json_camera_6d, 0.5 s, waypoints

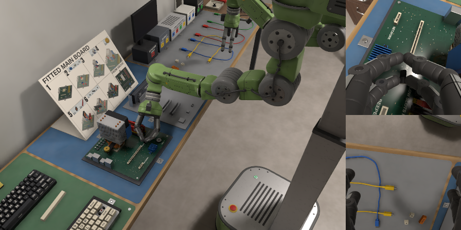R 277 -358 1486, 2 72 69, -32 66 -68, 126, tips 18 -74 147, 18 74 147, -18 74 147, -18 -74 147. L -109 91 1197, -19 98 1, -98 -19 6, 0, tips 18 6 146, 18 -7 146, -18 -12 146, -18 11 147. Base. Camera 930, -2 -72 -69
{"right": {"position": [0.277, -0.358, 1.486], "rotation": [0.946, 0.210, -0.247, -0.323, 0.658, -0.680], "gripper": 0.126, "thumb": [0.018, -0.074, 0.147], "index": [0.018, 0.074, 0.147], "middle": [-0.018, 0.074, 0.147], "ring": [-0.018, -0.074, 0.147]}, "left": {"position": [-0.109, 0.091, 1.197], "rotation": [-0.061, 0.000, -0.998, -0.980, -0.187, 0.060], "gripper": 0.000, "thumb": [0.018, 0.006, 0.146], "index": [0.018, -0.007, 0.146], "middle": [-0.018, -0.012, 0.146], "ring": [-0.018, 0.011, 0.147]}, "base": [0.000, 0.000, 0.000]}

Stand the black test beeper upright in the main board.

{"right": {"position": [0.276, -0.358, 1.486], "rotation": [0.946, 0.209, -0.247, -0.323, 0.658, -0.680], "gripper": 0.126, "thumb": [0.018, -0.074, 0.147], "index": [0.018, 0.074, 0.147], "middle": [-0.018, 0.074, 0.147], "ring": [-0.018, -0.074, 0.147]}, "left": {"position": [-0.104, 0.091, 1.194], "rotation": [-0.061, 0.000, -0.998, -0.981, -0.187, 0.060], "gripper": 0.000, "thumb": [0.018, 0.004, 0.145], "index": [0.018, -0.004, 0.144], "middle": [-0.018, -0.007, 0.144], "ring": [-0.018, 0.005, 0.145]}, "base": [0.000, 0.000, 0.000]}
